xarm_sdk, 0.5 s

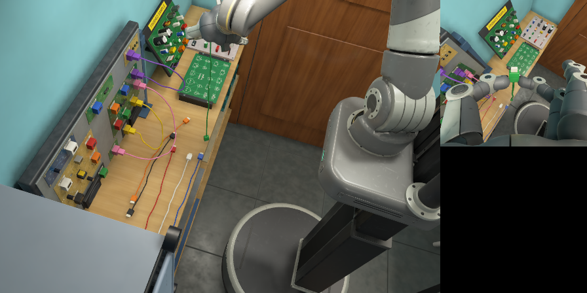R 557 -173 1259, 37 -55 -75, -83 -56 0, 13, tips 0 -19 157, 30 98 175, 0 18 161, -30 105 172. Base. Camera 342 651 1946, 8 -56 -83, -95 -31 11
arm.set_servo_cartesian([556.8, -173.3, 1259.0, 179.8, -41.6, -56.0])
arm.set_gripper_position(73)
arm.move_thumb(0.0, -18.8, 157.2)
arm.move_index(30.3, 98.4, 174.8)
arm.move_middle(0.0, 17.5, 160.8)
arm.move_ring(-30.3, 105.4, 172.0)
base.move(0.0, 0.0, 0.0)

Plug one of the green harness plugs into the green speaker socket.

arm.set_gripper_position(0)
arm.move_thumb(0.0, -14.4, 155.3)
arm.move_index(30.3, 94.9, 176.4)
arm.move_middle(0.0, 9.5, 156.8)
arm.move_ring(-30.3, 107.8, 170.3)
base.move(0.1, 0.0, 0.0)
